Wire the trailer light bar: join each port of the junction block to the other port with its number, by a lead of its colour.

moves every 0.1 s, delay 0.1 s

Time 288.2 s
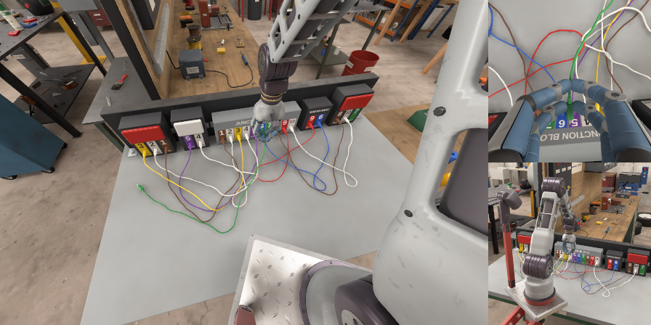C555 R520611362499600501401499484000t518496644i518508644m482511645r482489645e535483296 E516555

R532540516501498500500
R522545514501498499500
R512544510501498499500
R507538508
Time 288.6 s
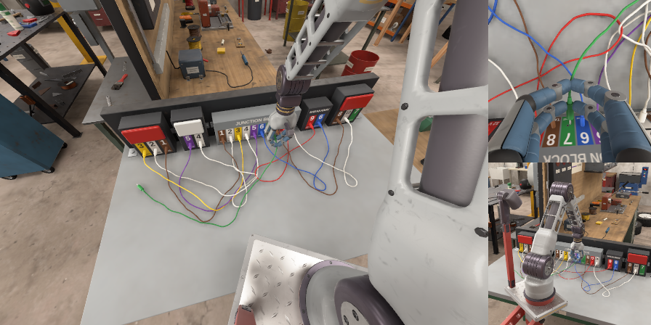C555 R530626367499600502402500481000t518496644i518508644m482511645r482489645e539490306 E516555

R503530506501499500500
R502522505
R501511503
R500504501
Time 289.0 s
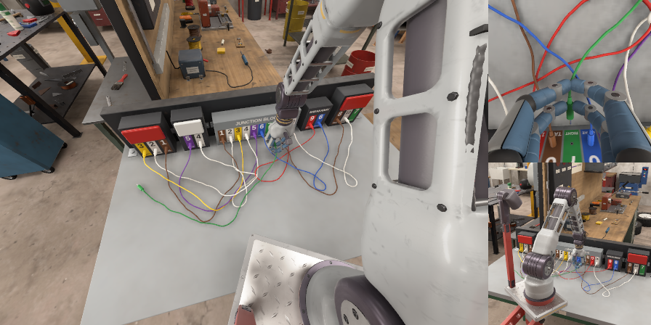C555 R531638370499600503402500480000t518496644i518508644m482511645r482489645e539498315 E516555

hold
hold
hold
R498499510499499500500
R496498520498499500500
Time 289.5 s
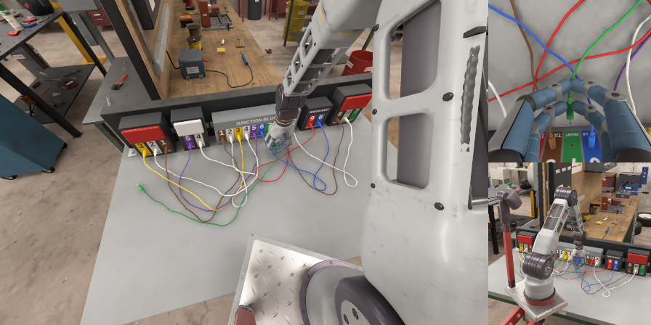C555 R531638370499600503402500480000t518496644i518508644m482511645r482489645e538499316 E516555

R495499526497499499500
R495499524497499499500
R496499521
R497499516
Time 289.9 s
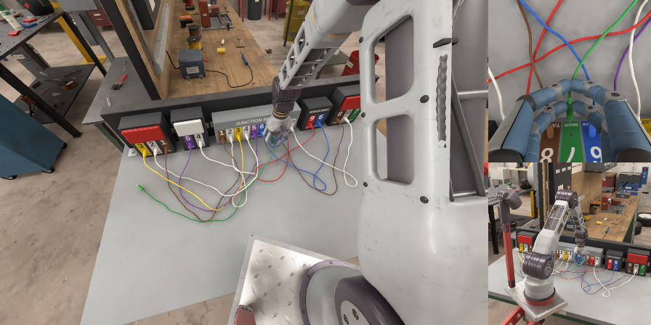C555 R529637379500600499402500479000t518496644i518508644m482511645r482489645e537504320 E516555

R498500511
R498501507
R498500506
R499499505
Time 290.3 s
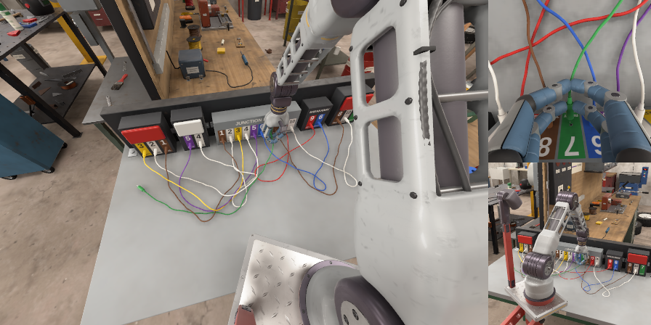C555 R528637383500600499402500479000t518496644i518508644m482511645r482489645e537505322 E516555

R500500504
hold
hold
hold
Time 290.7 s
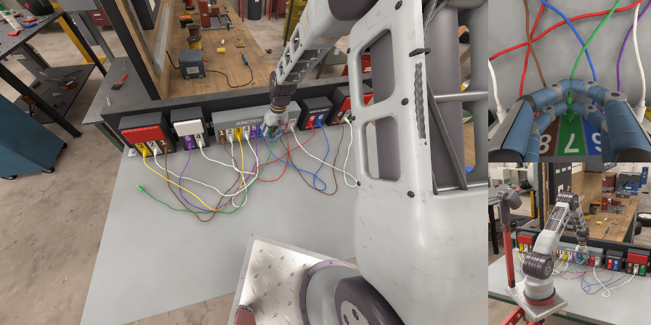C555 R528637385500600498402500479000t518496644i518508644m482511646r482489645e537506322 E516555

R499499503
R499499504
R499499506
R499500505
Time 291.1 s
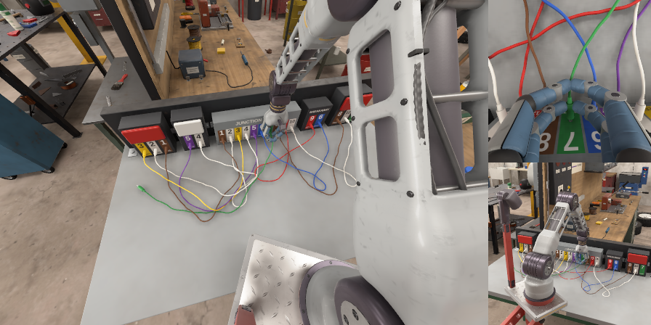C555 R528637385500600499402500479000t518496644i518508644m482511646r482489645e537506322 E516555

R499500504
hold
hold
hold
Rt500480503i500513503m500508500r500492500
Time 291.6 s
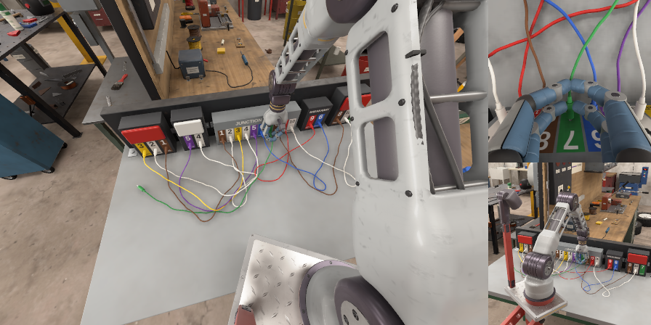C555 R528637386500600498402500479000t518496644i518508644m482511645r482489645e537507323 E516555

Rm500509499r500491499
Rt500482502i500514502m500508498r500492498
Ri500510501m500505500r500495500
Rm500500502r500500502
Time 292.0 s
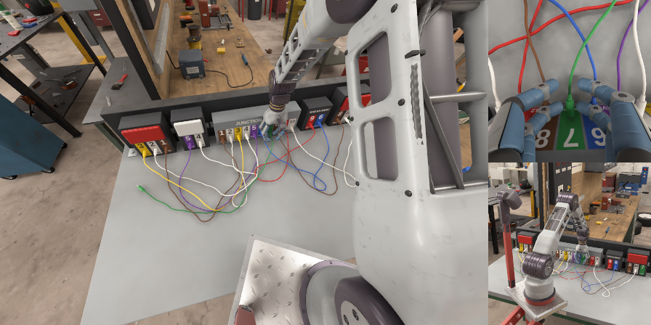C555 R527637387500600499402500479027t518477647i518520646m482518644r482482644e537507323 E516555

Rm500498502r500502502
Ri500501500
Rm500498501r500502501
hold
hold
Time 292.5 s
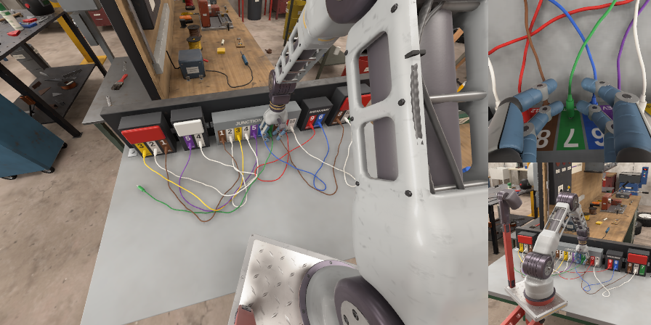C555 R527637386500600499402500479033t518475646i518524646m482517647r482483647e537507323 E516555

R501501496m500499500r500501500
R502502492
R502503490
R502503490
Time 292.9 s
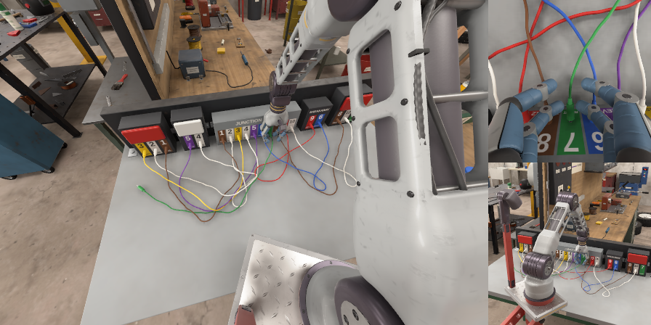C555 R528637385500600499402500479033t518475646i518524646m482517647r482483647e537506322 E516555

hold
R500500497
hold
hold
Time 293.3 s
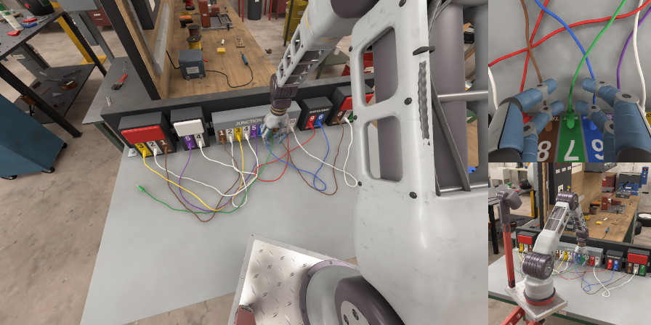C555 R528638382500600499402500479033t518475646i518524646m482516647r482483647e537505322 E516555

hold
Rm500483493r500517493
hold
Rm500483492r500517492
Rm500484491r500516491
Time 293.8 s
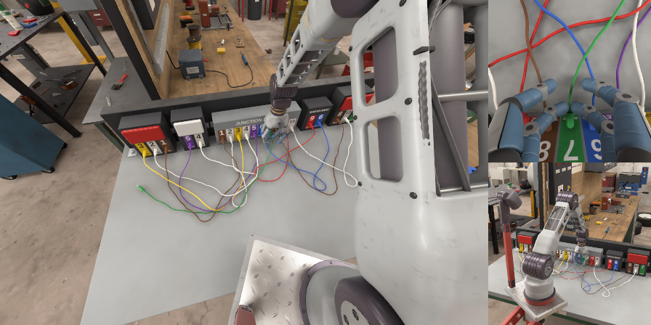C555 R528638382500600499402500479033t518475646i518524646m482509644r482491644e537505322 E516555

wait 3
Rr500515492
hold
hold
R499499504
R498498507
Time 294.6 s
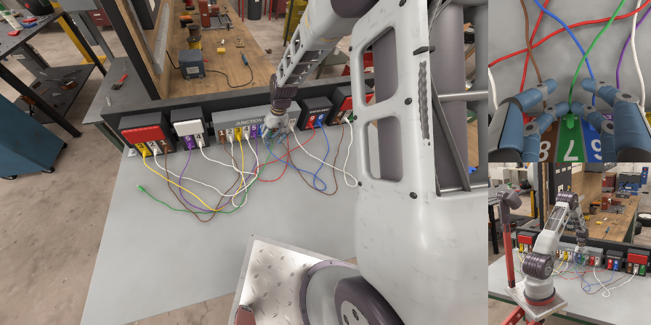C555 R528638382500600499402500479033t518475646i518524646m482508643r482492643e537505322 E516555

R498498509
R498498510
R498499510
R498499510
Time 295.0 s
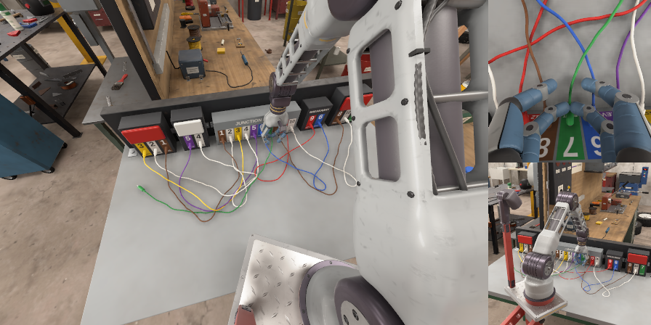C555 R528638384500600498402500479033t518475646i518524646m482507643r482492643e537506322 E516555

R498500508
hold
hold
R498500507m500488493
R498499508
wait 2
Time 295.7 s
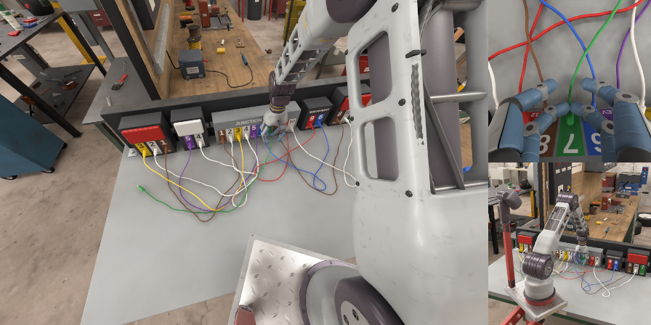C555 R528637385501600497402500479033t518475646i518524646m482507643r482492643e537507323 E516555

R498500509
hold
hold
R498500504
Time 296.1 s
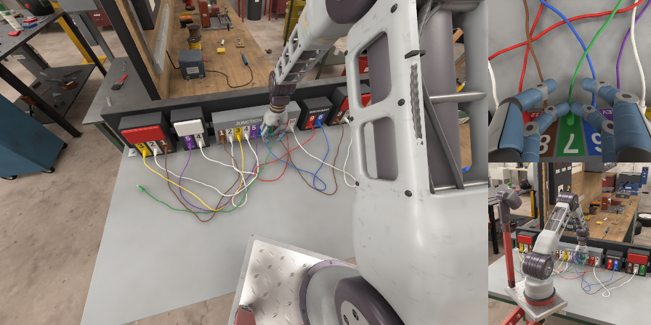C555 R528637385501600497402500479033t518475646i518524646m482508642r482492643e537507323 E516555

R499500500
R500500498
R500500496
R500501496500499500500m500490495
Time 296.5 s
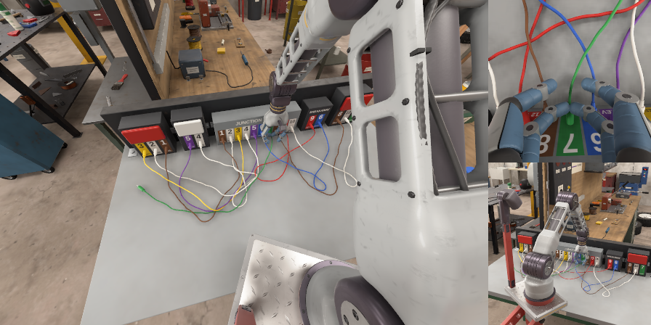C555 R528637384500600499402500479033t518475646i518524646m482506641r482493643e537506322 E516555

hold
Rr500513494
Rr500512494
hold
Rt500484495i500516495m500494489r500507488
R500501499t500488491i500513491
